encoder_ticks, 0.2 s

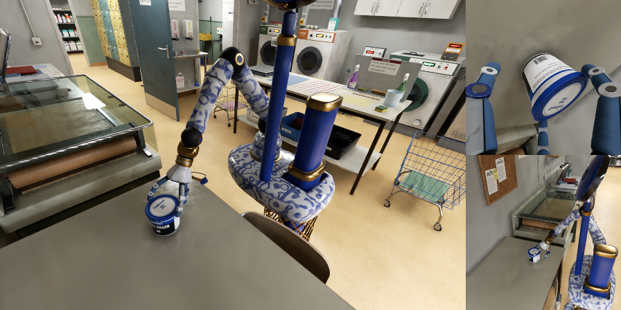R joints -57 30 34 116 -33 9 8, 64 536 77, -14 52 -85, -23 81 53, 138, tips 0 -82 147, 65 37 146, -65 37 146. Torso joints 527. Camera -486 783 669, 59 -59 -55, -69 -72 4
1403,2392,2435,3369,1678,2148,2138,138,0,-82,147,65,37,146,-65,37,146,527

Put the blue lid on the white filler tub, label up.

1395,2388,2416,3389,1673,2108,2143,123,0,-82,147,61,36,147,-61,36,147,527
